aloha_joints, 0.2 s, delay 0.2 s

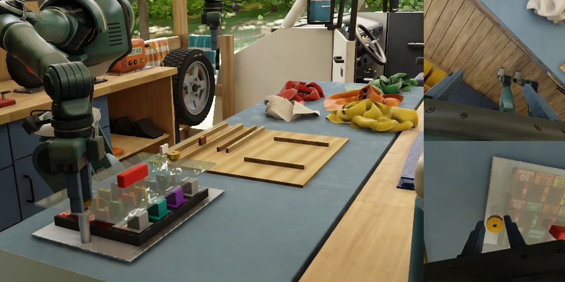R joints 49 100 -76 54 -68 73 136, 203 -766 88, 0 0 -100, 8 100 0, 36. L joints -30 125 31 109 118 -77 34, 411 325 233, 0 0 -100, 0 -100 0, 110. Torso joints 432. Base. Camera 468 -1590 435, -4 96 -29, 100 3 -3
[-0.521, 2.186, 0.533, 1.909, 2.051, -1.338, 0.598, 1.00, 0.858, 1.752, -1.325, 0.945, -1.190, 1.280, 2.375, 0.33, 0.432, 0.000, 0.000, 0.000]

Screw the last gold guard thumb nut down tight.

[-0.521, 2.186, 0.533, 1.908, 2.051, -1.338, 0.598, 1.00, 0.860, 1.751, -1.325, 0.943, -1.193, 1.283, 1.471, 0.33, 0.432, 0.000, 0.000, 0.000]
